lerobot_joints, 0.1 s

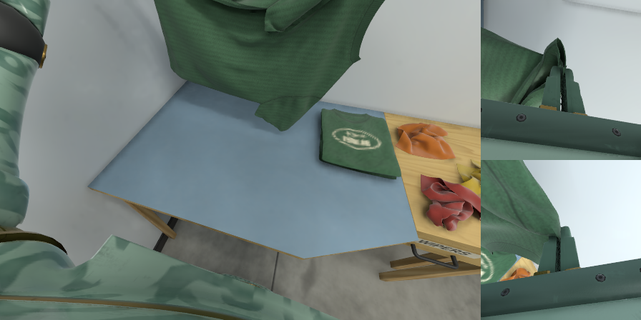R joints 130 8 -108 56 -124 68 -49, 725 -84 1374, 89 -2 -45, 45 -5 89, 3. L joints 105 41 -52 51 70 -75 -61, 727 480 1367, 89 18 -41, 42 0 91, 4. Torso joints 353. Base. Head 17 53. Camera 132 22 1381, 58 18 -80, 30 -96 0
{"right_j1.pos": 130.5, "right_j2.pos": 8.5, "right_j3.pos": -107.7, "right_j4.pos": 55.7, "right_j5.pos": -124.0, "right_j6.pos": 68.0, "right_j7.pos": -48.9, "right_grip.pos": 2, "left_j1.pos": 104.9, "left_j2.pos": 41.1, "left_j3.pos": -51.7, "left_j4.pos": 51.0, "left_j5.pos": 70.2, "left_j6.pos": -74.7, "left_j7.pos": -60.7, "left_grip.pos": 4, "t1.pos": 353.1, "forward.pos": 0.0, "left.pos": 0.0, "turn_left.pos": 0.0, "pan.pos": 17.2, "tilt.pos": 52.8}

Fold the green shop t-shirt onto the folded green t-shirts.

{"right_j1.pos": 126.3, "right_j2.pos": 4.8, "right_j3.pos": -106.8, "right_j4.pos": 44.8, "right_j5.pos": -126.0, "right_j6.pos": 59.1, "right_j7.pos": -51.6, "right_grip.pos": 0, "left_j1.pos": 107.2, "left_j2.pos": 34.2, "left_j3.pos": -51.7, "left_j4.pos": 35.9, "left_j5.pos": 63.5, "left_j6.pos": -59.0, "left_j7.pos": -70.6, "left_grip.pos": 0, "t1.pos": 353.1, "forward.pos": 0.0, "left.pos": 0.0, "turn_left.pos": 0.0, "pan.pos": 17.2, "tilt.pos": 52.7}
